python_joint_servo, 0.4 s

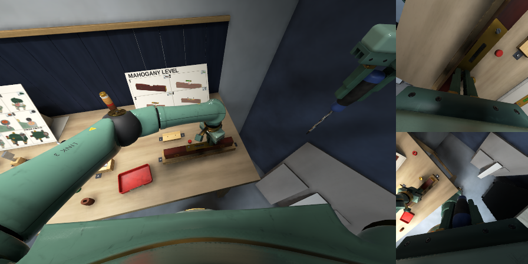R joints 131 77 -101 119 164 -141 -64, 334 -373 432, 0 -2 -100, -30 -95 2, 29. L joints 71 -7 -95 62 99 -92 -138, 436 -85 83, 0 -1 -100, 84 55 -1, 8. Torso joints 440. Base. Head -4 54. Camera 109 -5 627, 58 -4 -81, -6 -100 0
right.servo_j([2.294, 1.337, -1.763, 2.071, 2.870, -2.456, -1.108])
right.gripper.move(0.029)
left.servo_j([1.234, -0.122, -1.660, 1.078, 1.724, -1.610, -2.404])
left.gripper.move(0.008)
torso.move(0.440)
base.move(0.000, 0.000, 0.000)
head.move(-0.063, 0.950)

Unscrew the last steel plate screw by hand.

right.servo_j([2.294, 1.337, -1.763, 2.072, 2.869, -2.456, -1.109])
right.gripper.move(0.000)
left.servo_j([1.264, -0.120, -1.710, 1.087, 1.755, -1.564, -1.475])
left.gripper.move(0.000)
head.move(-0.064, 0.949)
